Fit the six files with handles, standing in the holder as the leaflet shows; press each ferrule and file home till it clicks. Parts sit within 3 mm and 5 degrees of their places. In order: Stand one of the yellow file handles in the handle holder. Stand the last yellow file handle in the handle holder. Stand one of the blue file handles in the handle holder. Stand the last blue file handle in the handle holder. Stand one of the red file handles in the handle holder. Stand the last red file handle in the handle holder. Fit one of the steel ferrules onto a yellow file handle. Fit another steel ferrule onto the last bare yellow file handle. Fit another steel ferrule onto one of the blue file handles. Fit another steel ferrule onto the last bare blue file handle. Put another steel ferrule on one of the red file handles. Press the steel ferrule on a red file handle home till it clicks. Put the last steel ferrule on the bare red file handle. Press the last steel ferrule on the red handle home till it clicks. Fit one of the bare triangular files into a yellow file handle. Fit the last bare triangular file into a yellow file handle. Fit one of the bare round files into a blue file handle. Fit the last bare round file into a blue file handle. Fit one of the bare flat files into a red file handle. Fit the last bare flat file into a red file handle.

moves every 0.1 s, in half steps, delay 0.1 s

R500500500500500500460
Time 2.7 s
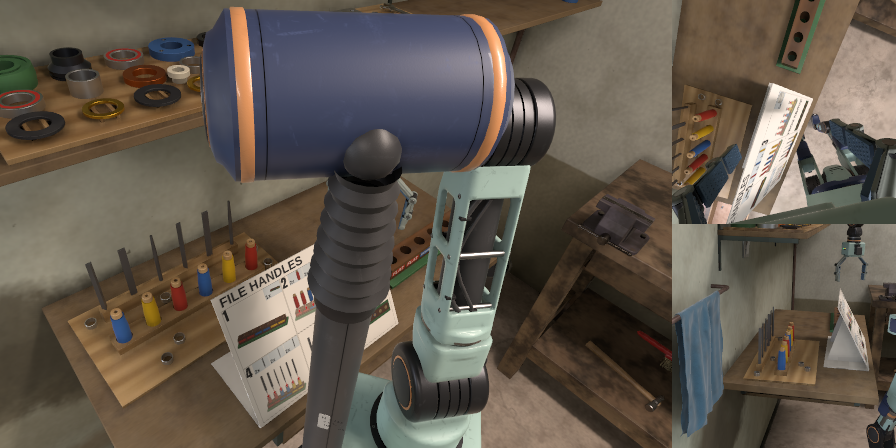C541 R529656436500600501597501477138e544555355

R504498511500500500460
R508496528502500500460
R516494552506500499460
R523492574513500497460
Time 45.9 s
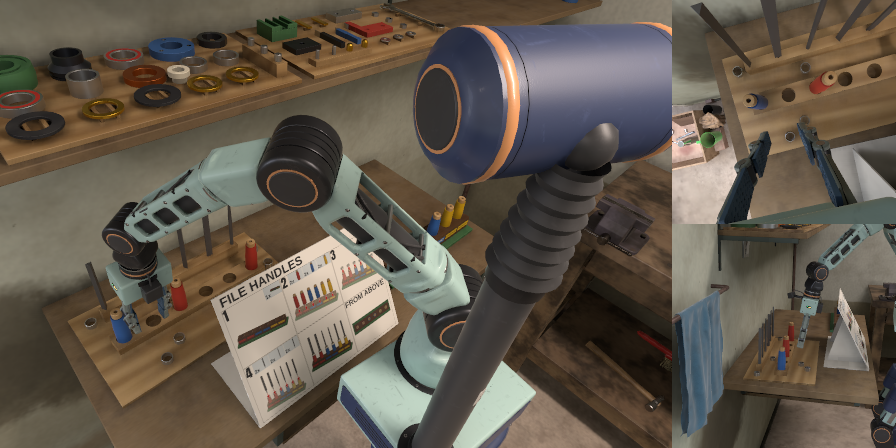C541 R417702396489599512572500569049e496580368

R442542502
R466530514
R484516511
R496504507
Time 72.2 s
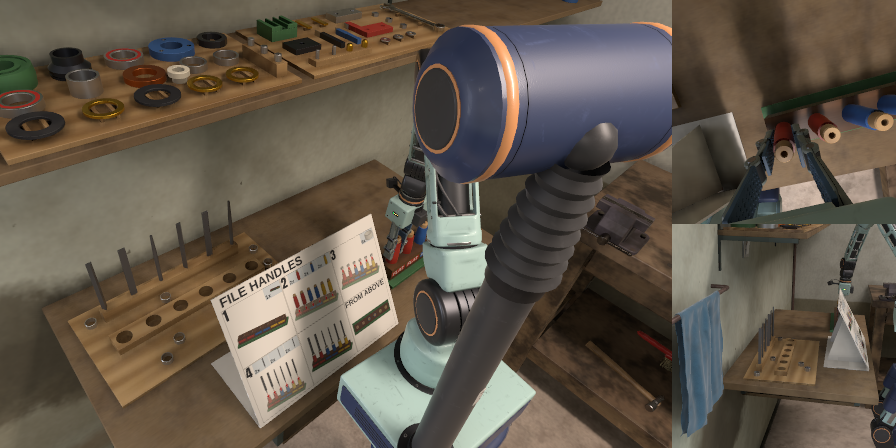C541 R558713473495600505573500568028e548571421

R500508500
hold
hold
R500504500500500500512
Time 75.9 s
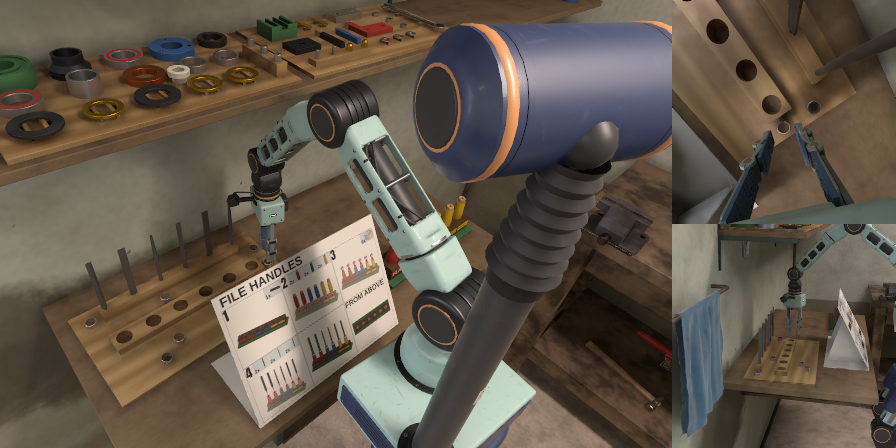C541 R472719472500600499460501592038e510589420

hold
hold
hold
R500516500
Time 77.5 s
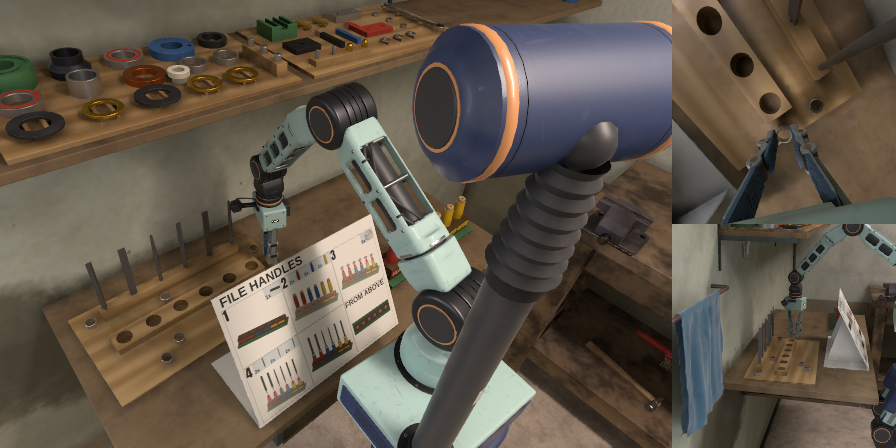C541 R475721472500600500460500592024e510591421

R584452532497512501500
R594458535498514499500
R596466534498518499500
R596470536500522500500e540480501
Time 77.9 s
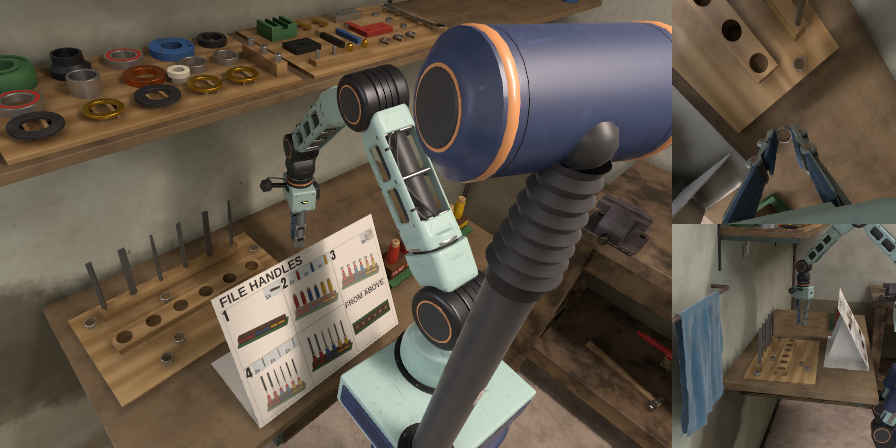C541 R494711480500600500469500595024e521582422

R597472536501526498500e535484501
R597472536501528498500e538486506
R597472536500530500500
R597474536500532500500
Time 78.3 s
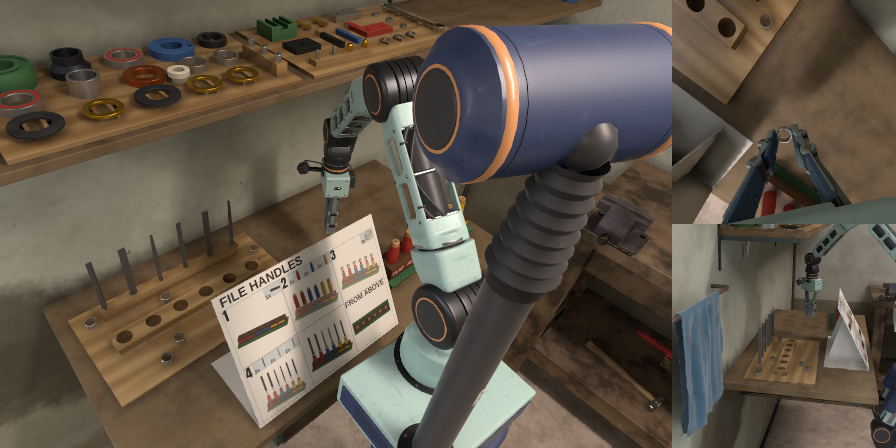C541 R516705488500600500489500599024e531578422

R595474538501534498500
R599474539499536497500
R597474538498534499500
R599474539500536500500
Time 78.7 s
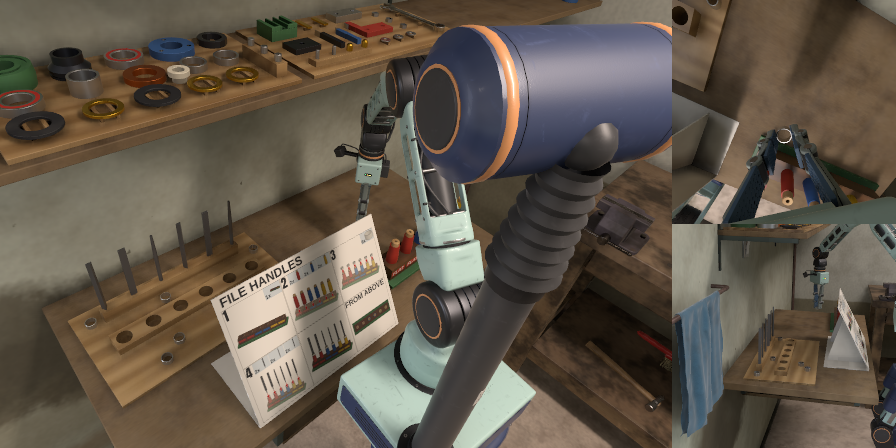C541 R537699496500600500516500599024e539577425

R597474536501536498500
R597476538501534498500
R597476538500532500500
R597476538500532500500e530518525
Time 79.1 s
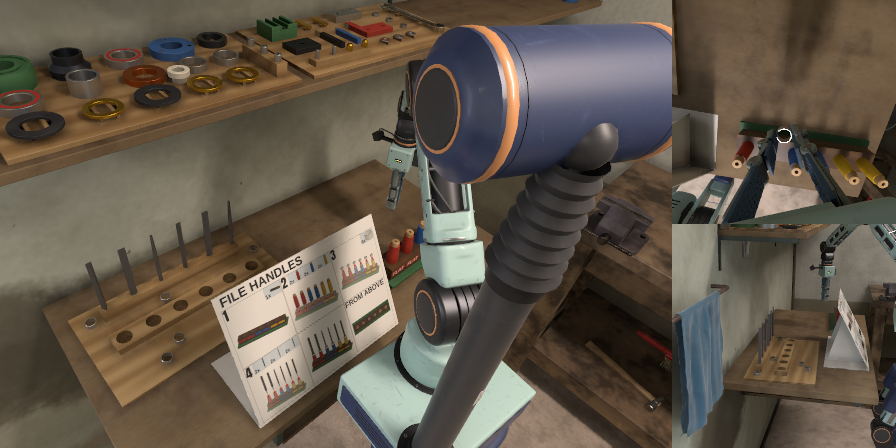C541 R559693505500600499541501591024e547579429

R599476539503532499500e531524527
R597480538503528499500e537526527
R599480539501526498500
R601482540500524500500
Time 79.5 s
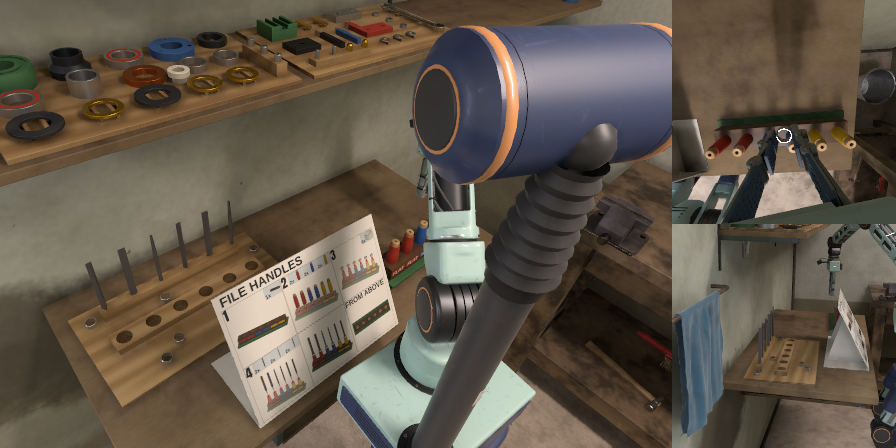C541 R581688514500600500561500579024e555584435

R597488538502518501500
R597494538503514499500
R595508538501512498500
R584526534500508500500
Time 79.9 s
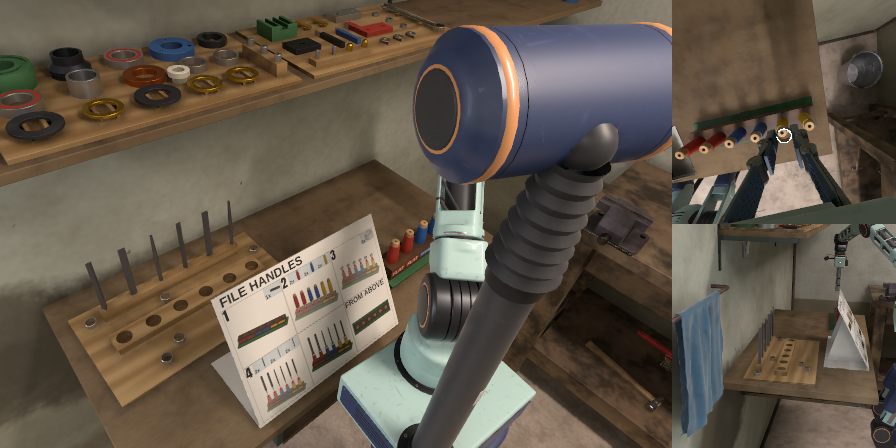C541 R603685522500600500571500570024e567594443

R555540525
R527544513
R509530505
R502516501
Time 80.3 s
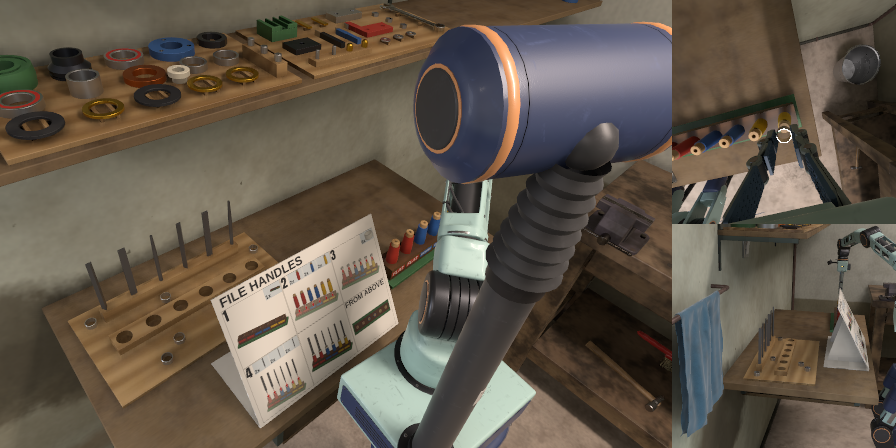C541 R613694527500600499573501569024e577607449

R500504500
hold
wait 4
R498510499
R498520499
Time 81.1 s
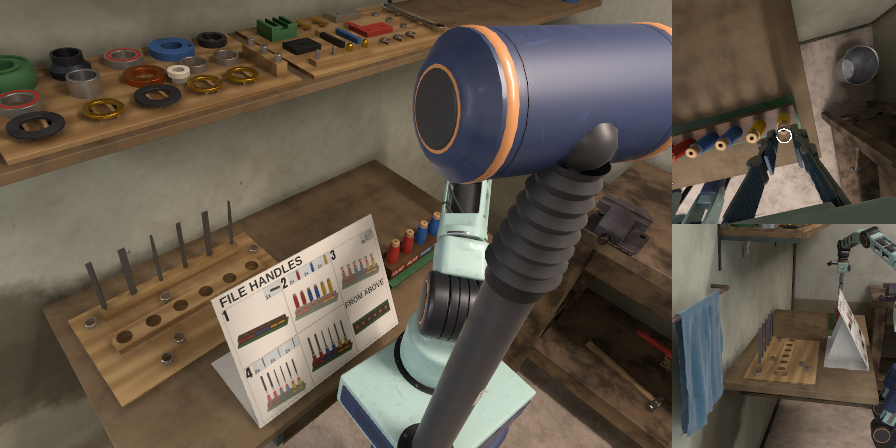C541 R613695527500600500573500569024e577607449

R497522501
R499518502
R500516500
R500516500
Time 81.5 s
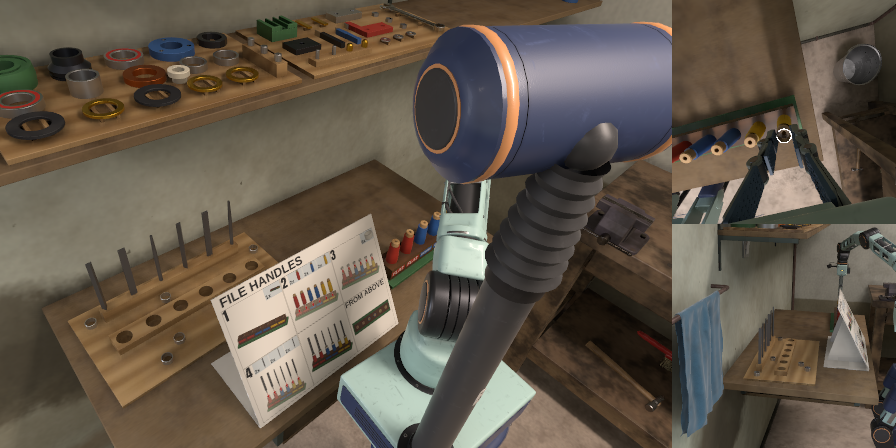C541 R613699527500600500573500569024e577609449

R500522500
R500526500
R500526500
R500530500
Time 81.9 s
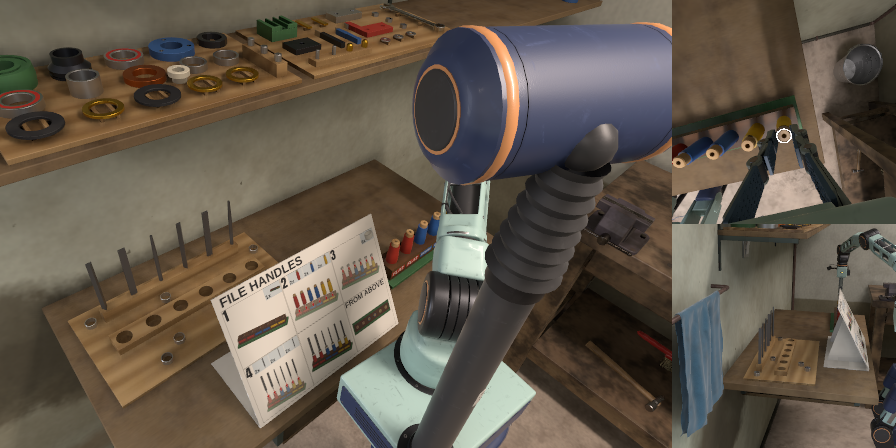C541 R613702527500600500573500569024e577610450

hold
hold
R499514497
R499504497
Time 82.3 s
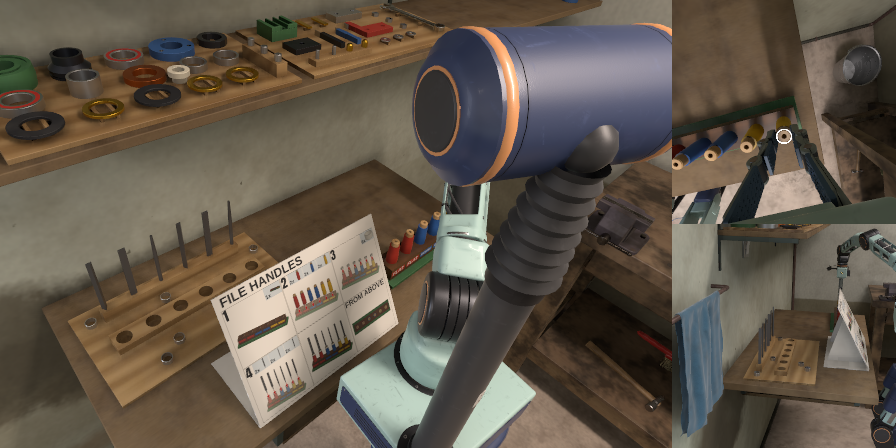C541 R613702527500600501573499569024e577610450

R498496499
R498490499
R500488500
hold
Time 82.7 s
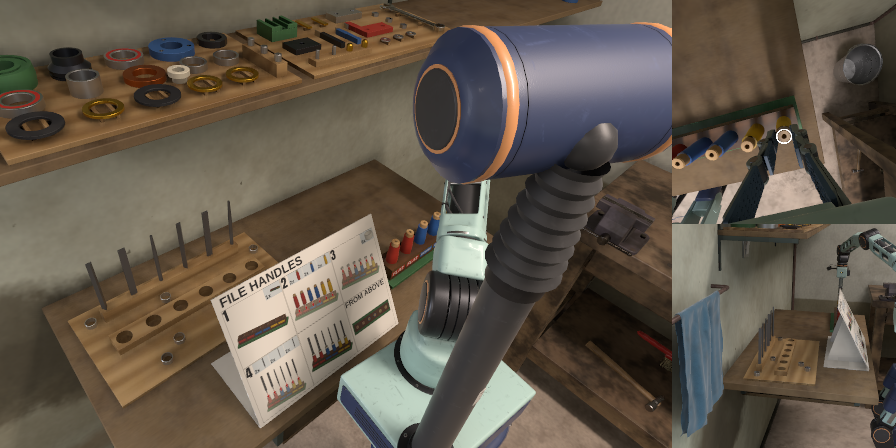C541 R613702527500600500573500568024e577609450

hold
R500498500
hold
hold
R498506499
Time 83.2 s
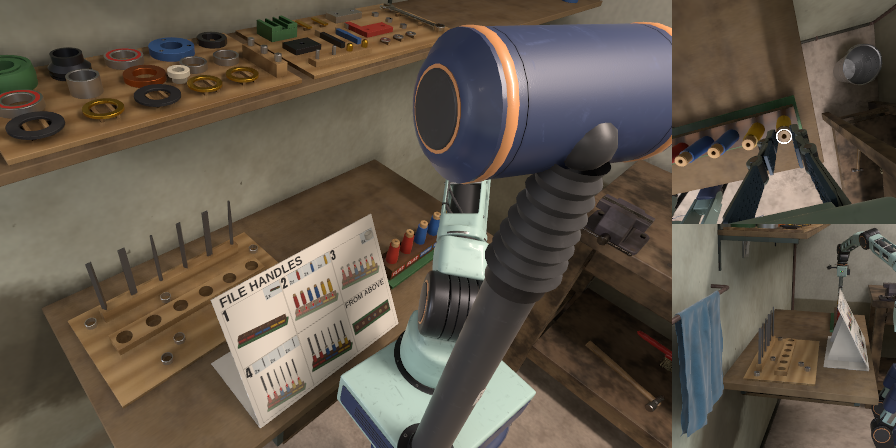C541 R613701527500600500573500569024e577609450

R498510499
R500508500
R501504498500500500514
hold
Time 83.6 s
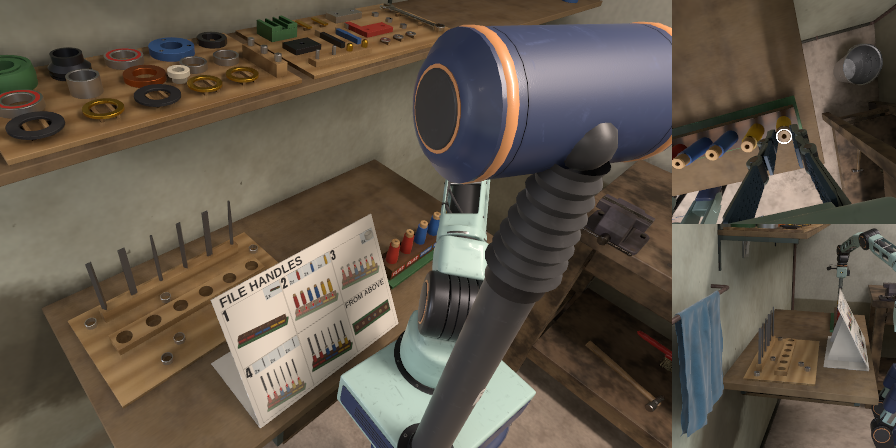C541 R613702527500600500573500569025e577610450

R500500500
hold
R497502501
R483500513
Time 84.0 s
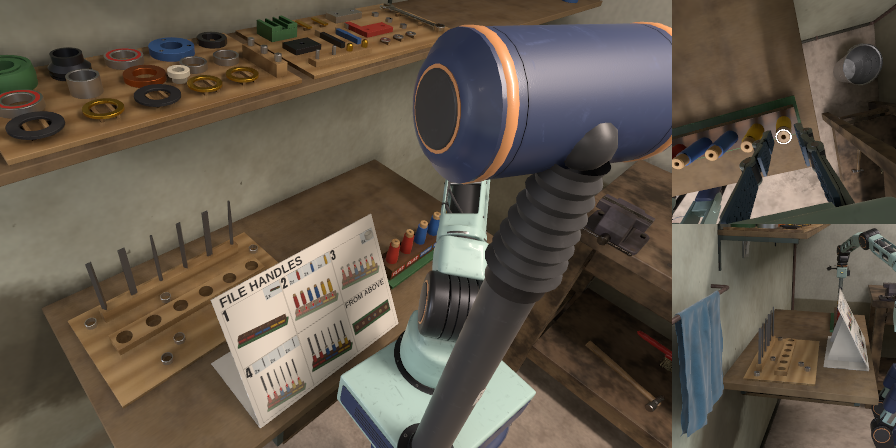C541 R613702527500600500573500568038e577609450

R462502525
R433504524
R411502513502500501500e444484503
R400498496503500503500
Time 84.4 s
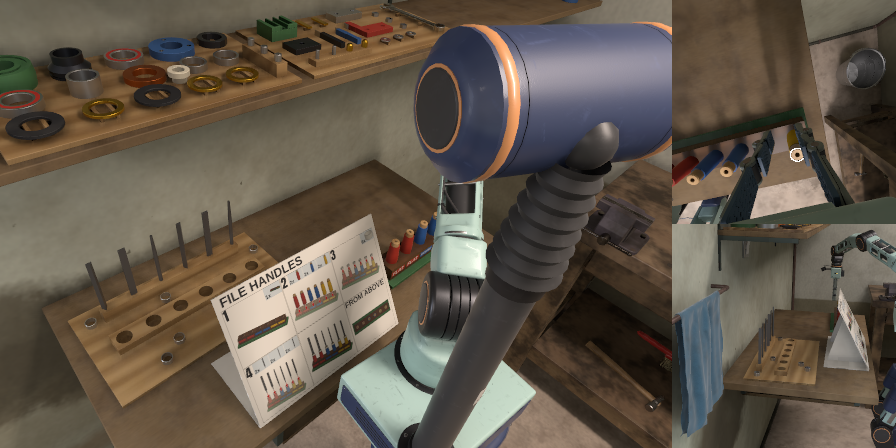C541 R602703531500600500573500568038e574612451

R395498480
R400498471503500503500
R399500467503500503500
R398500464503500503500
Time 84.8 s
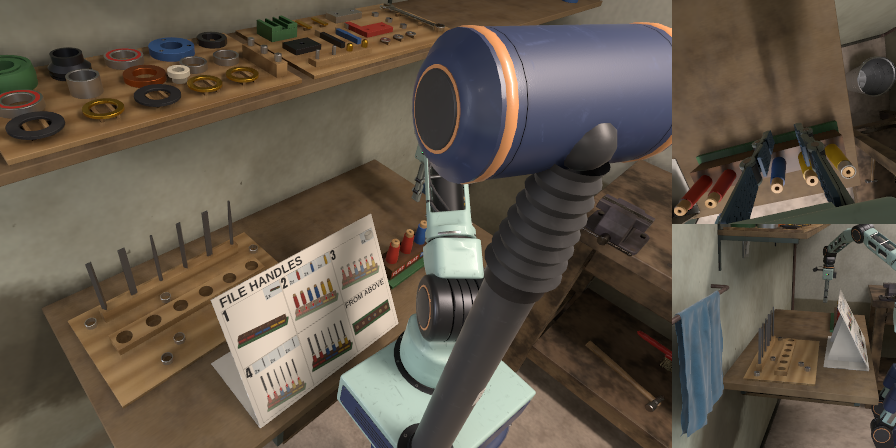C541 R580703527498600503573500568038e559601447

R397500462503498505500
R399498460504500506500
R401500461504500506500e451462465
R401500461503500505500
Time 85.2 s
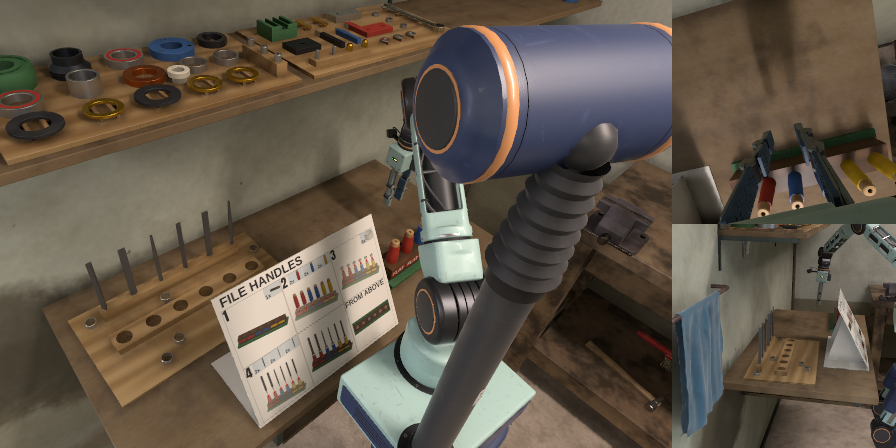C541 R557702518494600507573500568038e548590439

R402502459503498505500
R404500460504498506500
R404500460504500506500
R400502459504500506500
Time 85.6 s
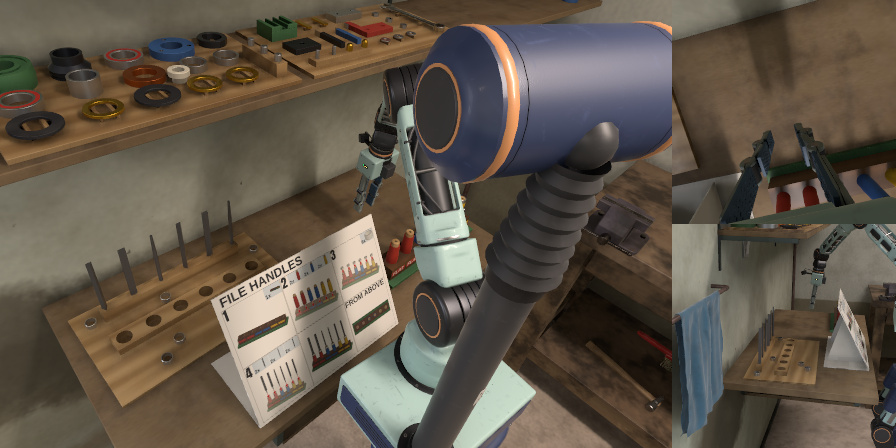C541 R535703509491599510572500569038e539583431

R400502459504500506500
R400502459504500506500
R402504459505500504500
R400506459505498504500e457494465
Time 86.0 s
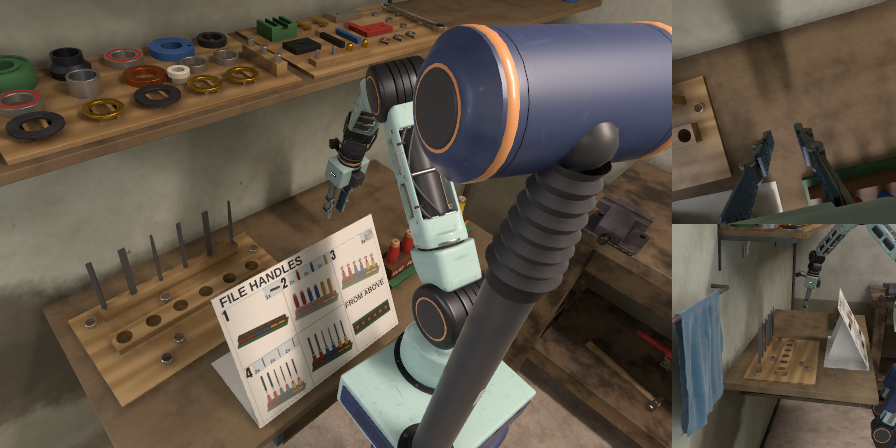C541 R513703500487598514573500569038e532578424

R402506459505498504500e458498469
R404508460503500505500e461500472
R404510460503500505500
R405516462
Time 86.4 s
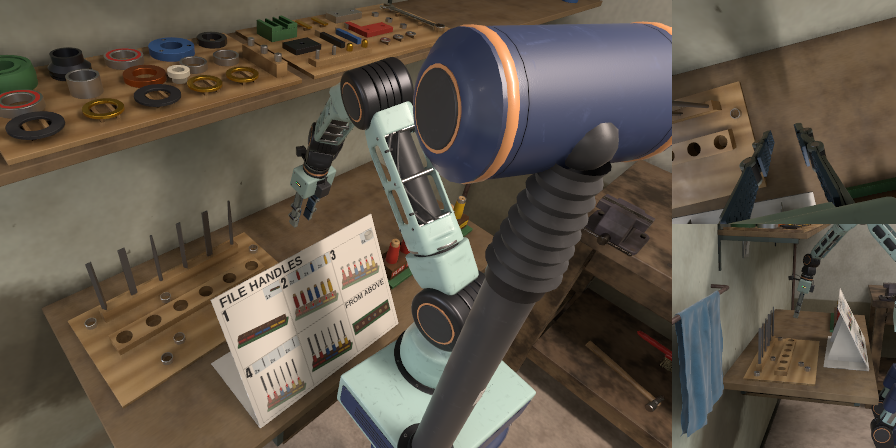C541 R491705490484597517572500569038e522578416

R404520464501500503500
R407532469501500503500
R415542476
R437548488
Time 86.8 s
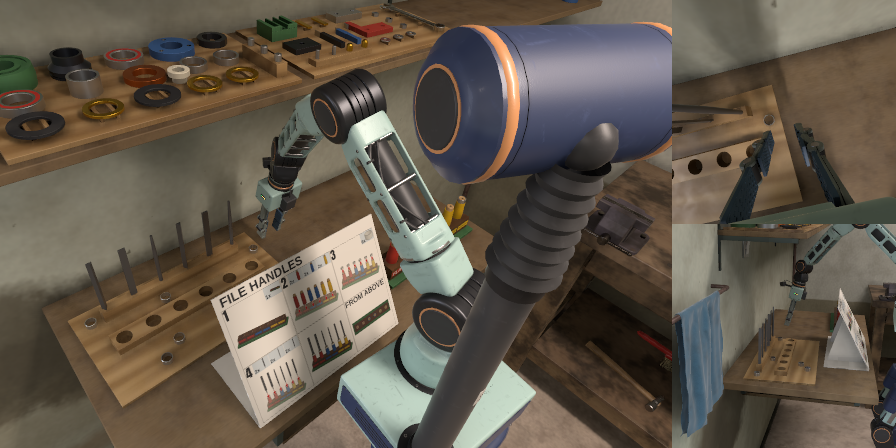C541 R470711483483597518572500569038e511582412

R465546499502500501500
R486530504
R495514503
hold
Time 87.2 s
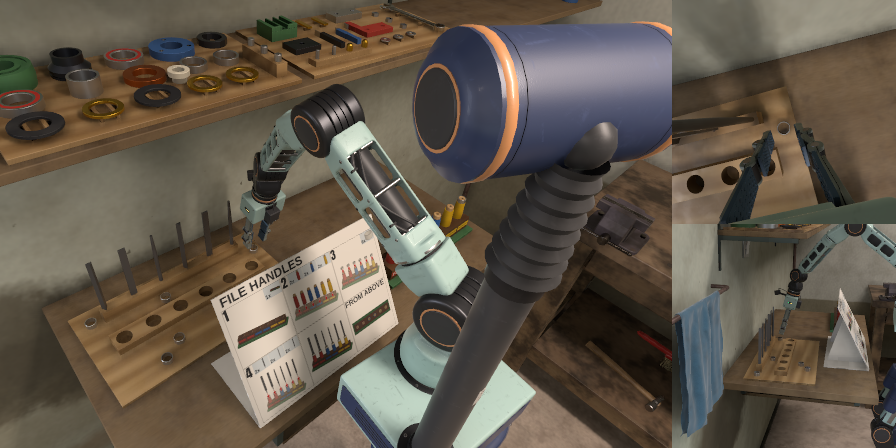C541 R463719482483597519572500569038e504589413

hold
hold
R497514503
R494530506
